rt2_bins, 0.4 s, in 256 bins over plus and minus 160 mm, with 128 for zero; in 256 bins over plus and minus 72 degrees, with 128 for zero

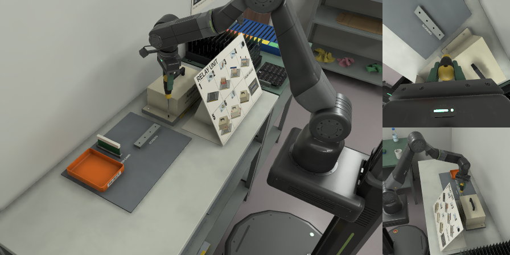R 633 25 198, -1 0 -100, 79 -61 0, 31. Base. Camera 74 901 934, 34 -66 -68, -87 -50 5

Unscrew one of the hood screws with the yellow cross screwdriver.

0 129 127 128 128 128 48 204 128 128 128
